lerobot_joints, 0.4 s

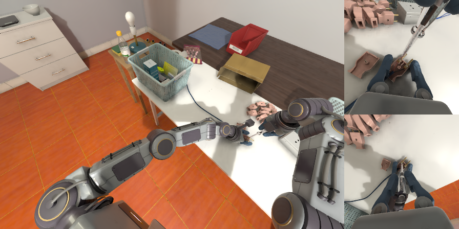R joints 110 -2 -3 18 -31 -85 -109, 574 -181 119, 9 -2 -100, -63 -77 -4, 12. L joints 89 -17 48 31 -5 -19 119, 568 -168 15, 42 -78 -47, -88 -48 0, 38. Torso joints 252. Base. Camera 216 37 559, 42 28 -87, 55 -83 0
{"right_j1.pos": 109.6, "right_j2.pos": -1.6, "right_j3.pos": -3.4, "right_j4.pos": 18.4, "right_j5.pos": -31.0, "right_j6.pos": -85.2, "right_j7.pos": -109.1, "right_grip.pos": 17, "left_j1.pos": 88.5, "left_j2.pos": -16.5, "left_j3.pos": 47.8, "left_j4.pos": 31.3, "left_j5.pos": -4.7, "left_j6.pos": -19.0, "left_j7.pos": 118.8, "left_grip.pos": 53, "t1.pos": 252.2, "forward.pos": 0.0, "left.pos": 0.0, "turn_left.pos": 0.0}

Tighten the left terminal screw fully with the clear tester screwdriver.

{"right_j1.pos": 108.4, "right_j2.pos": -1.3, "right_j3.pos": -2.5, "right_j4.pos": 16.6, "right_j5.pos": -31.1, "right_j6.pos": -85.4, "right_j7.pos": -135.5, "right_grip.pos": 0, "left_j1.pos": 88.5, "left_j2.pos": -16.6, "left_j3.pos": 47.8, "left_j4.pos": 31.4, "left_j5.pos": -4.6, "left_j6.pos": -18.9, "left_j7.pos": 118.8, "left_grip.pos": 42, "t1.pos": 252.3, "forward.pos": 0.0, "left.pos": -0.1, "turn_left.pos": 0.0}
